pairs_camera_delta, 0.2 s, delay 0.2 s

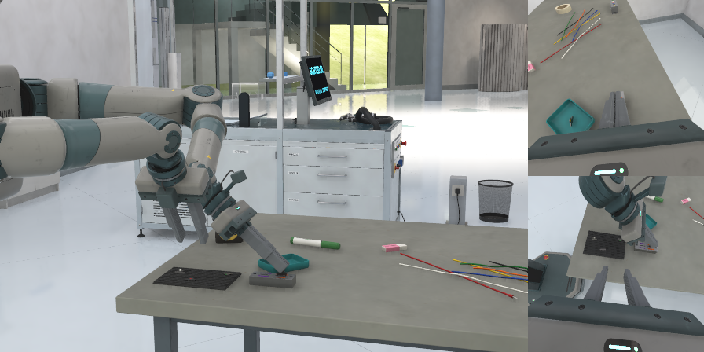R -142 116 1406, 17 72 67, 96 4 -28, 38. L 37 191 1536, 72 69 -10, -29 17 -94, 1. Camera 507, -1 -98 -18

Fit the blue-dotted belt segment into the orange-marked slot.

R: position x=+0 y=+0 z=+0 rotation rx=+0.1 ry=+0.0 rz=+0.0 | L: position x=-2 y=+2 z=-1 rotation rx=+0.1 ry=+0.0 rz=+0.2 grip=-1
